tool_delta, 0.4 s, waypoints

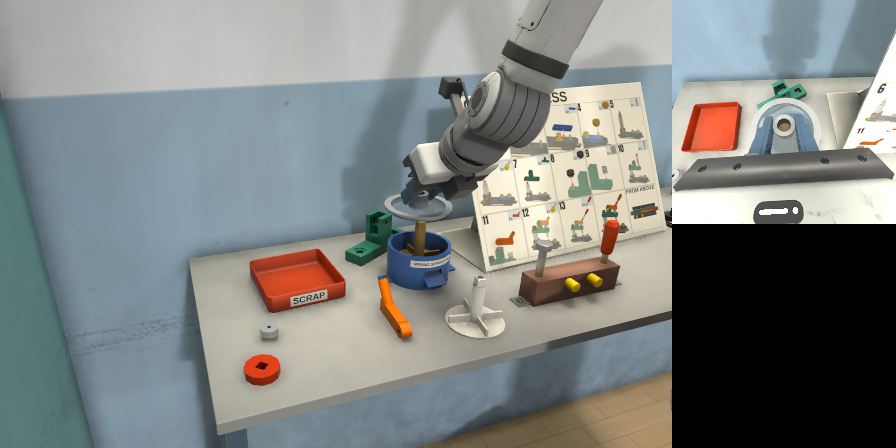R 124 262 704, -29 69 67, 92 0 40, 28. Camera 408, 0 40 91, 100 0 0

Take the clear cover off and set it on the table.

R431356463516500485495
